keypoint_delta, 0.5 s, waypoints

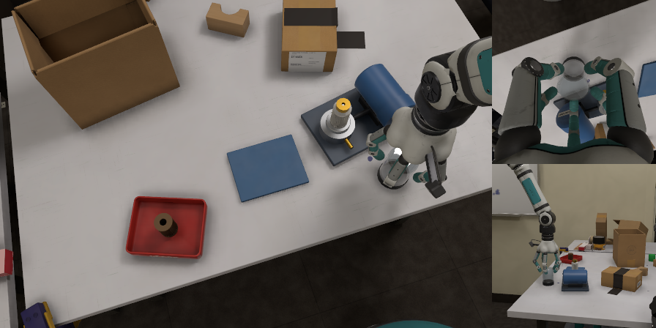R 239 712 299, 0 100 -1, -59 1 81, 62, tips 0 -39 147, 38 -13 147, 23 32 147, -23 32 146, -37 -12 147. Camera 791, -6 92 39, 100 6 0

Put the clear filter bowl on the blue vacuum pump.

R500512500486500521514499482t500508498i489504498m494493498r505493498l510503498
